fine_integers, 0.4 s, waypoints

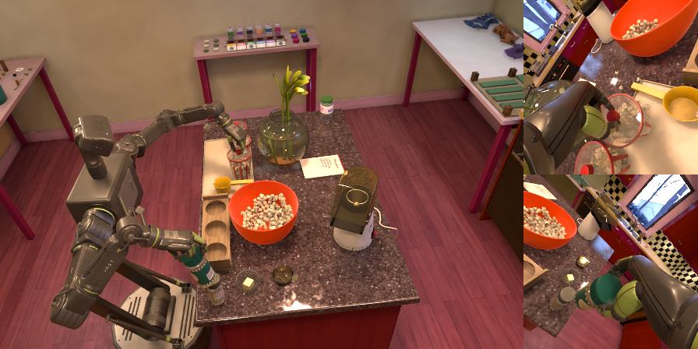R 408 -362 1250, 21 0 -98, 95 25 20, 57, tips 15 10 124, 24 82 126, 6 82 126, -10 43 56, -22 41 51. L 508 360 1077, 1 0 -100, -87 50 0, 10, tips 16 -29 124, 15 -62 125, 6 -45 63, -10 -43 56, -21 -41 51. Base. Camera 699 -1150 2267, -5 75 -66, 100 0 -7
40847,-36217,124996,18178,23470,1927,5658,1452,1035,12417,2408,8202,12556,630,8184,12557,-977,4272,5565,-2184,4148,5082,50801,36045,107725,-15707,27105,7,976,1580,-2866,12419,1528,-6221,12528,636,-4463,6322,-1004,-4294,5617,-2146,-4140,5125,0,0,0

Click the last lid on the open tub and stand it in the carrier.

40820,-36205,125037,18174,23468,1927,4136,1719,4331,11719,2151,6522,12353,621,6482,12156,-1071,4248,5579,-2141,4127,5109,51026,35765,106604,-15700,27098,0,0,1676,-4054,12141,1728,-5126,12233,631,-4473,6327,-1018,-4324,5593,-2106,-4139,5125,-2,7,0
